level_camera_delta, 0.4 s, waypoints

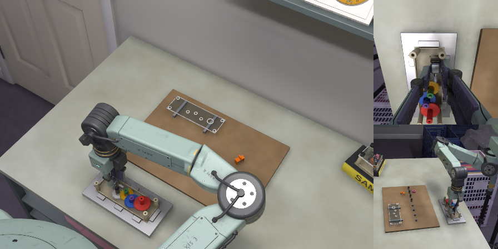R -189 1088 645, 0 100 0, 55 0 84, 19. Base. Camera 1148, 0 80 61, 100 -1 0

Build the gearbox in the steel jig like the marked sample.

R500504501500500500481 B500500500
